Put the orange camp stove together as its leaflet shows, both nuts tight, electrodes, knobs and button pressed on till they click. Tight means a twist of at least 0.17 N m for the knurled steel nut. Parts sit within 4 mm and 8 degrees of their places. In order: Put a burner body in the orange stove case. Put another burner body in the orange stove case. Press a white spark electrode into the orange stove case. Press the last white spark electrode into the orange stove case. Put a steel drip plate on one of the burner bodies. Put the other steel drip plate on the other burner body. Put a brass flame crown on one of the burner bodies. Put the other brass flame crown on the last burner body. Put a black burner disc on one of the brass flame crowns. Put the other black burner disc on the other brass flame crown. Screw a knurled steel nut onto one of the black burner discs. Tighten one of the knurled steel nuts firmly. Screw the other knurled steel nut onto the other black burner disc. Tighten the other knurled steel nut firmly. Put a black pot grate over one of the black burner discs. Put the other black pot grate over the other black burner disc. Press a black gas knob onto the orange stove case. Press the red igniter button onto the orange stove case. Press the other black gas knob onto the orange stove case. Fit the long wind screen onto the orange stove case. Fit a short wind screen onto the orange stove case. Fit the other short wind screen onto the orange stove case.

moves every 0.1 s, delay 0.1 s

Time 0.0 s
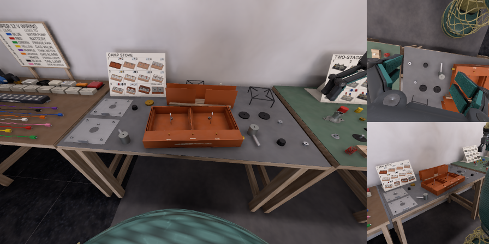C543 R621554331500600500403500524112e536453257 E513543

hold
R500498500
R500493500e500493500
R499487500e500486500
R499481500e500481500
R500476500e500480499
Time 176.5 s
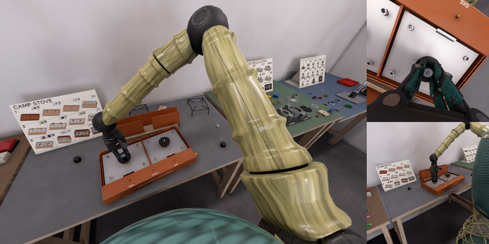C543 R422649347500600499425499433019e517518361 E482543

hold
R500500500500504500490e501501500
R500500500500508500500e499499499
R500500500500509500500
R500500500500510500500
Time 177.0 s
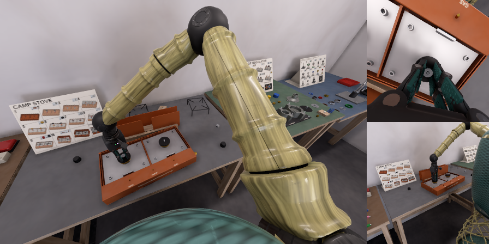C543 R422649348500600499421499438018e517518361 E482543

R500500500500510500500
R500500500500510500500
R500500500500508500500e499498498
R500500500500506500500
hold
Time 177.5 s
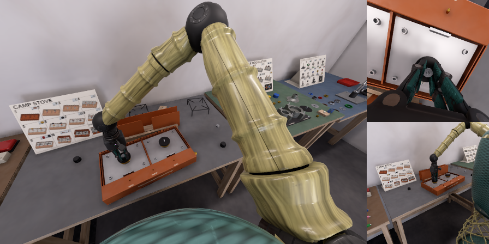C543 R422649348500600499412499452018e516516360 E482543

hold
R500500500500505500500
R500500500500509500500
R500500500500510500500
R500500500500510500500e498497498
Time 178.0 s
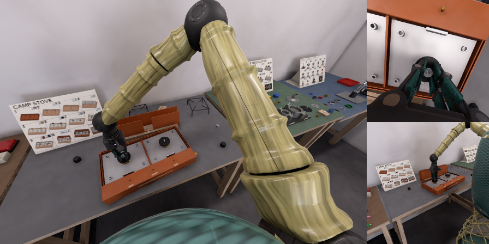C543 R422649348500600499408499461018e515515359 E482543

R500500500500508500500
R500500500500506500500
R500500500500504500500
hold
hold
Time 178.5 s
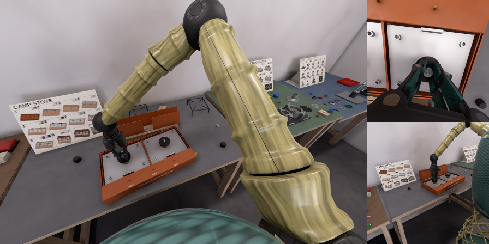C543 R422649348500600499404499470018e514514358 E482543

R500500500500501500515
R500500500500501500512
hold
hold
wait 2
R500492500
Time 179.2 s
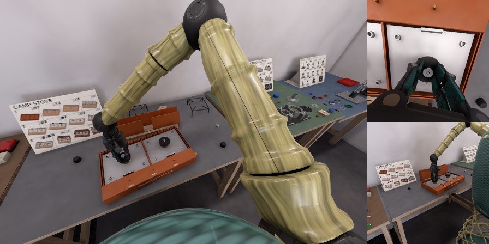C543 R422649348500600499404499471030e514514358 E482543

R503484501500499500500
R515478508500495500500e526491502
R530475516500491500503e542493507
R543479524500487500500e554494509
R551486529500484500503e560499510
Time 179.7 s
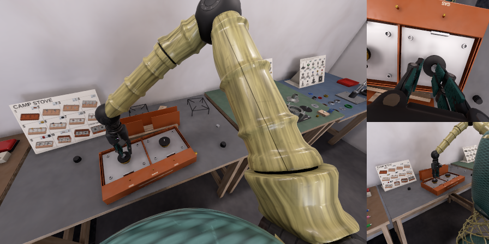C543 R429640352500600499407499465033e525509358 E482543

R554493530500483499500e562505510
R555497531500483499504e561507508
R556501531500484499500e560510505
R556503531500483499503e559512503
R555506531500483499500e557514501
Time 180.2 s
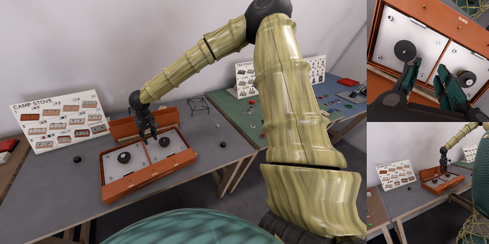C543 R461636369499600499424499435043e566513363 E482543

R555507531500483499504e555515498
R555509530500483500500e553515495
R555509530501484500500e551517494
R554509531501484499500e550517492
R554509531500483499500e547518490
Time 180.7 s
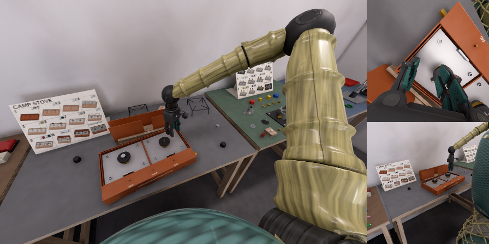C543 R489640384499600499446499416048e590521361 E482543

R554509531500483499500e544519489
R554509530501484499505e541520488
R554510530501484499500e539519487
R554512530501484499500e537519486
R553513531501484500497e532519487
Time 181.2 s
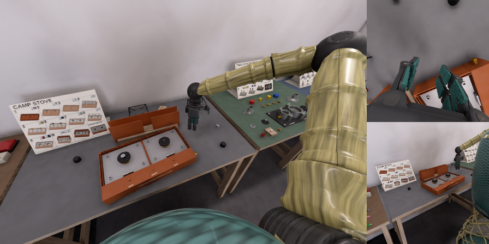C543 R519645401499600499475499403053e615532354 E482543

R553514531500484499500e529519487
R553515530500484499500e525519489
R551517529501484499500e522519490
R545519526501486500500e517516492
R537520521501488500500e511515496
